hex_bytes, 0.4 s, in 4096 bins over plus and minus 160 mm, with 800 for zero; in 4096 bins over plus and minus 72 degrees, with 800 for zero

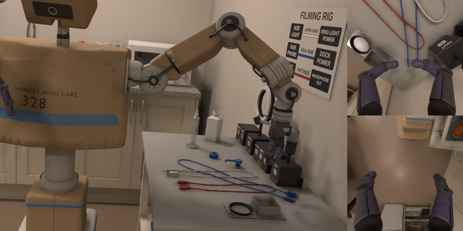R -401 237 773, 0 100 0, 99 0 12, 126, tips 0 -74 146, 0 74 147. L 361 422 1103, -1 100 1, 57 0 82, 25, tips 0 21 130, 0 -21 130. Base. Camera 533, 3 26 96, 99 -11 0

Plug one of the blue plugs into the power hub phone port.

7FF8058008008008000008008008008008008005929D09D78087FF7F1DB98007D580180081B800800800800
